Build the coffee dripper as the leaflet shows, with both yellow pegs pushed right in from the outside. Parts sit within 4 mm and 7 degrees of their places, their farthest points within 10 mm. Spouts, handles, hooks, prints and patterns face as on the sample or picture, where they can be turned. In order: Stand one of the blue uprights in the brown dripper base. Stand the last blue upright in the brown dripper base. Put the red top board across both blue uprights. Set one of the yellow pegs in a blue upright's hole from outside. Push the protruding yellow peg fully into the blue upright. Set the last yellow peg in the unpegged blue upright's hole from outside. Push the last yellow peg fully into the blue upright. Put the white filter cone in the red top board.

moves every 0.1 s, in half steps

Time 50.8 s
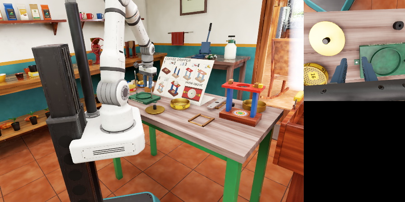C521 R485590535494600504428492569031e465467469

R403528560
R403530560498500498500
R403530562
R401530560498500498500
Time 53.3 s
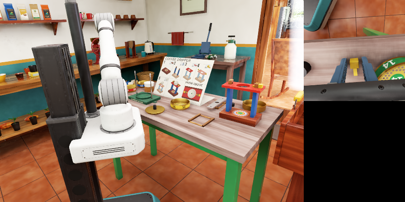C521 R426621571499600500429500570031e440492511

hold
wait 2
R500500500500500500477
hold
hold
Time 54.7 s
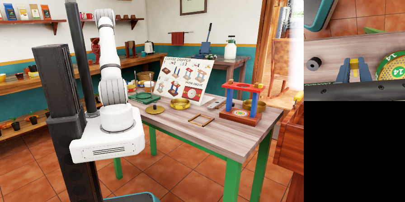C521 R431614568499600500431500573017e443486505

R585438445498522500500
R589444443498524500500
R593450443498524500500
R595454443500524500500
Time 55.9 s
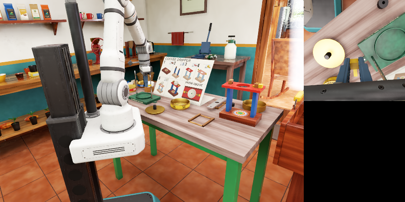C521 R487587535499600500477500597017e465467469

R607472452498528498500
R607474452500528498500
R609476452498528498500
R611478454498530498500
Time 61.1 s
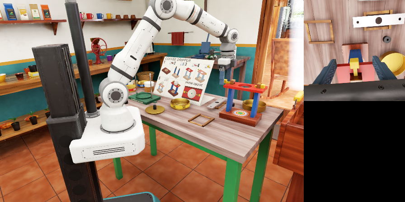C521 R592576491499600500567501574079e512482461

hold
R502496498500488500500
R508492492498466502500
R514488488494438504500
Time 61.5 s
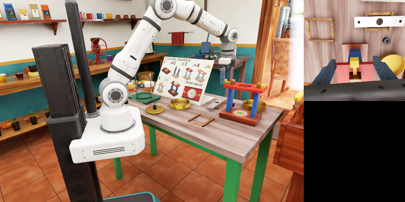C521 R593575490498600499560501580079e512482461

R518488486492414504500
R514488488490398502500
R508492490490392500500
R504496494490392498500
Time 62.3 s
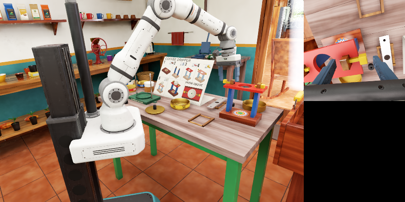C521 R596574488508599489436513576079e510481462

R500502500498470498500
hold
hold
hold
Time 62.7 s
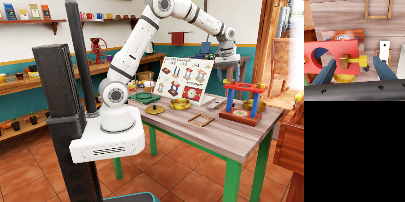C521 R596574488510599490427514567079e509481462

R502500498500502502460
R502500498500502502460
R502502498500502500460
R502502498498502496460
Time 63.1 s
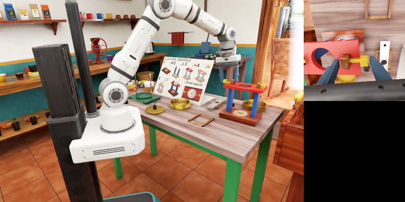C521 R596574487509599490428514567060e510481462

R504502496496500494460
R506502496494500494465
R504504496492500492500
R504506496492500492500
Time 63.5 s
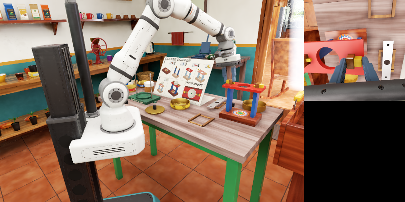C521 R597574487513598486428519567033e509481463

hold
hold
hold
R500500500500500500500
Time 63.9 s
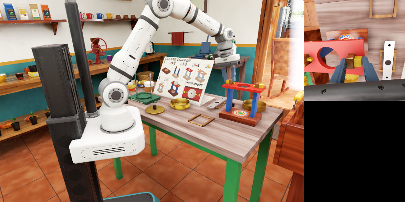C521 R597574487515598485428521567033e509481463

hold
hold
hold
R502500500500500500513
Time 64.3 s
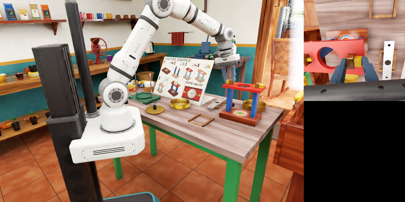C521 R597574487514598486428520567033e509481463

hold
hold
hold
hold
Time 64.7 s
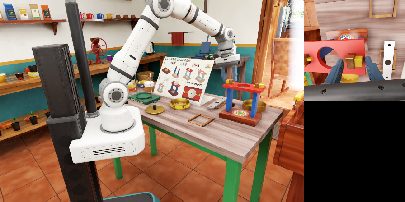C521 R597574487514598486428520567046e509481463

hold
R494480502496498498540
R486462512496496498540
R457460537498490500540
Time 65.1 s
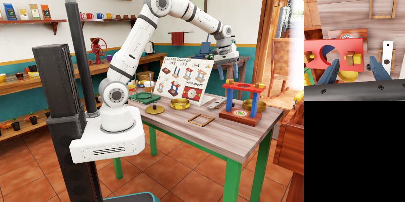C521 R595570488516598484427522565068e507479463

R431474561500484502537
R415488577500480504500
R413496579502478504500
R413502579502478506500
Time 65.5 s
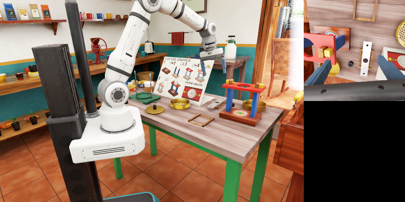C521 R579567503515598487418520554101e497475466

R413506579502478506500
R413506581502480506500
R413508579502480506500
R413506579502478504500
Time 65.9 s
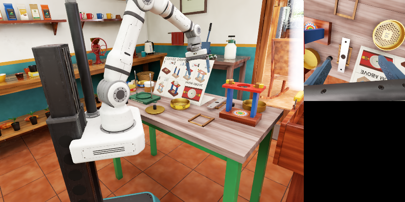C521 R562569519514599490411517542101e490473469

R413506581500478504500
R415506583500478506500
R417508583502478506500
R417508581502478506500
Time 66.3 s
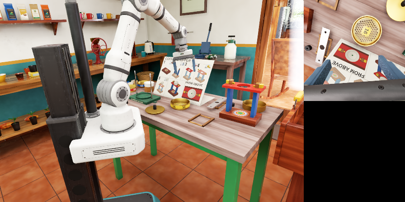C521 R545570536512599492405514528101e484473474

R415508581502478506500
R417508585502478506500
R419508587502478506500
R421508587502478504500
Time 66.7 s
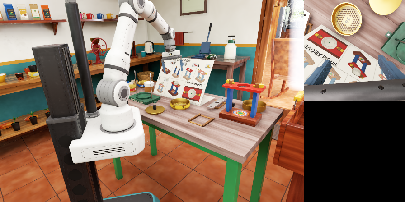C521 R528572553510599494401510513101e480474482

R421510587502476504500
R423510589502476506500
R423510589502476506500
R427512591502476506500
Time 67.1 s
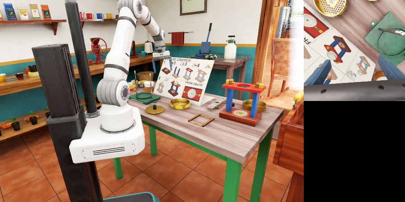C521 R513574570507600496400507497101e477478491

R429512593502476506500
R433514595502476506500
R436518597502474506500
R438522597502474506500
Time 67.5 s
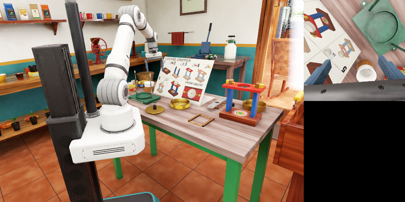C521 R500577590504600498402503479101e474487504

R442526599502474506500
R450532599502474504500
R458542599502474504500
R469558592502478506500
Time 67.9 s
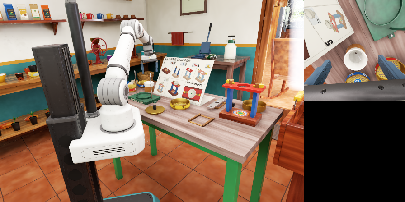C521 R490584610501600499408500462101e472502519

R479572578502480506500
R489572552502486504500
R496558526
R500532508
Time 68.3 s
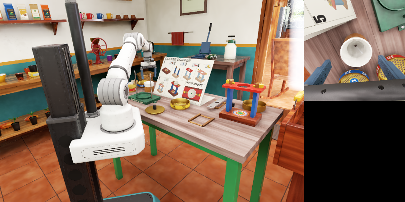C521 R488597619498600499411498455101e472518529

hold
hold
hold
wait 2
R500518496
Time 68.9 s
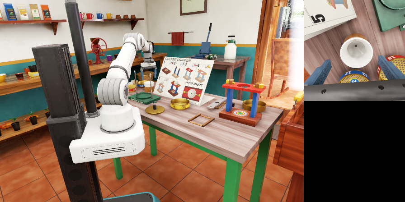C521 R488598619498600500411498455101e472518530

R498536494500498498500
R496548492
R496542492
R498532494
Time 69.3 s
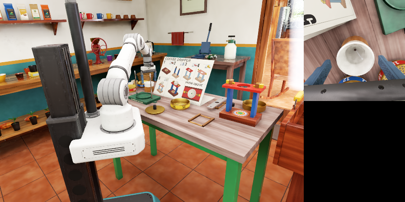C521 R487606617499600500411499454101e472519530

R500520496
R500510498
hold
hold
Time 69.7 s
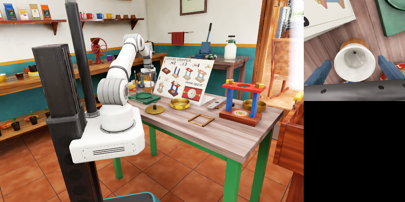C521 R488609617499600500411499454101e472520530

R500498500500500500477
hold
hold
hold
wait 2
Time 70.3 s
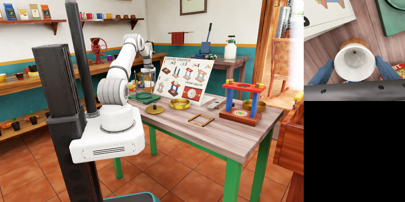C521 R487608617499600500411499454084e472520530

hold
hold
R500496500
R500476500
R500448498
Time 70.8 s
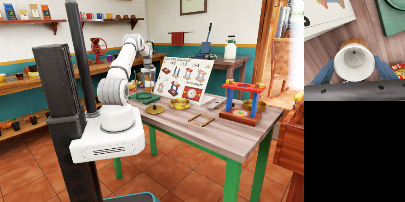C521 R488607617499600499411499454082e472519530

R502420488
R508406474
R521404452
R533412433
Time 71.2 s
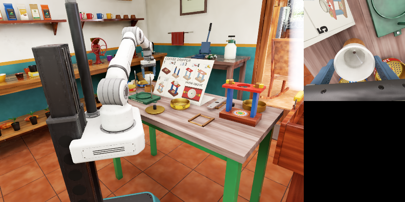C521 R489590612499600500411499454082e472508524

R541426419
R549438413
R555448411
R561452409
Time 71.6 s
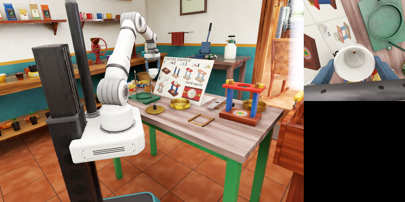C521 R499577595499600500411499454082e475492509

R563456409
R565460409
R569464409
R571466411
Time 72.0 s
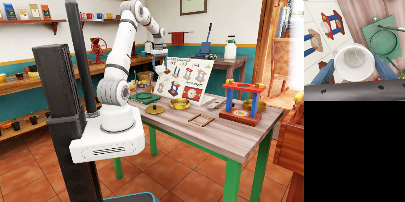C521 R512569577499600500411499454082e478481495

R573470411
R575472413
R577472413
R577472413
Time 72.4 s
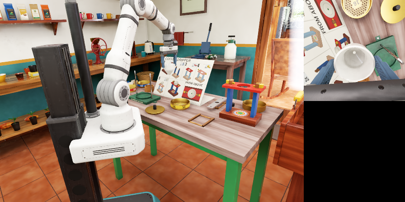C521 R527564560499600500411499454082e481476484

R577476413
R579476415
R581478415
R583478415
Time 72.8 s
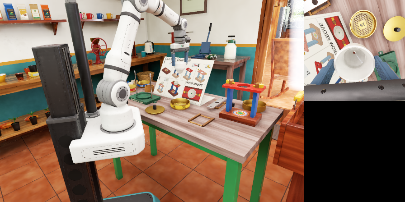C521 R542559542499600500411499454082e484473475

R581480415
R583482417498500498500
R583484419
R583486417
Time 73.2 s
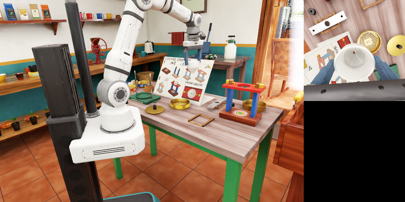C521 R559555526499600500411499454082e489472469

R583486417
R583486417
R585488419
R583490417
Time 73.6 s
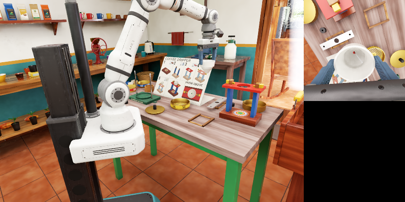C521 R576553509499600500411499454082e497474464

R585492417
R583494417
R583498417
R583504417
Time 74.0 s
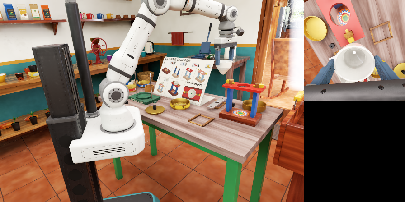C521 R592552492499600500411499454082e507479460

R583512417
R579522419
R561538435
R541552457
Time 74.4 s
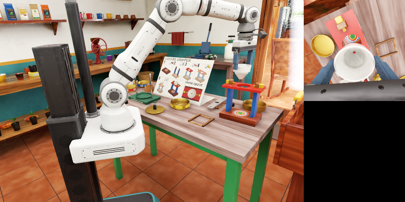C521 R608557476499600500411499454082e518486456

R518558480
R506550494
R498530500
hold
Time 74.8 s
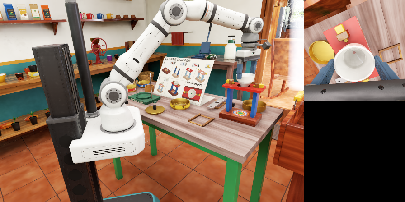C521 R610567474499600500411499454082e521488455

hold
hold
hold
R500512506
R498526508
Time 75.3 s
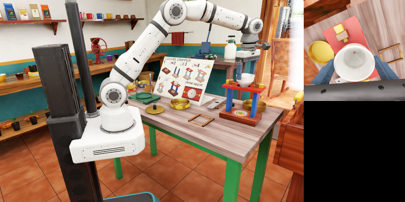C521 R610567474499600500411499454082e521489455

R498530508
R498524502
R500514500
R500510500
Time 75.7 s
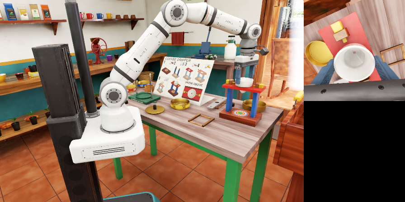C521 R610573475499600500411499454082e522490456

R500504500
hold
hold
R498502500500500500514
hold
